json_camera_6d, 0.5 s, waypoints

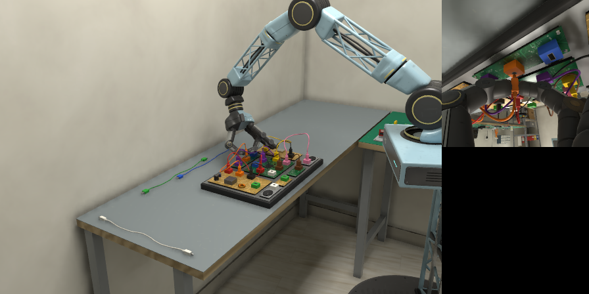R 104 27 1809, 23 96 -14, 95 -19 23, 4, tips 0 -16 157, 30 123 158, 0 12 160, -30 115 165. Base. Camera 739, -3 -93 -36
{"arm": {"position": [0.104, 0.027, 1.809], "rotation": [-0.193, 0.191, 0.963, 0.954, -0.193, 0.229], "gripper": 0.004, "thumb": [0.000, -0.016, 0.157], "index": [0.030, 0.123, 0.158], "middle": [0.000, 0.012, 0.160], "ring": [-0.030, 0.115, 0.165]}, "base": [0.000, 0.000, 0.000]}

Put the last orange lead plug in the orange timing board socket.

{"arm": {"position": [0.102, 0.026, 1.813], "rotation": [-0.192, 0.192, 0.962, 0.954, -0.194, 0.229], "gripper": 0.000, "thumb": [0.000, 0.006, 0.142], "index": [0.030, 0.127, 0.154], "middle": [0.000, -0.022, 0.134], "ring": [-0.030, 0.117, 0.163]}, "base": [0.000, 0.000, 0.000]}
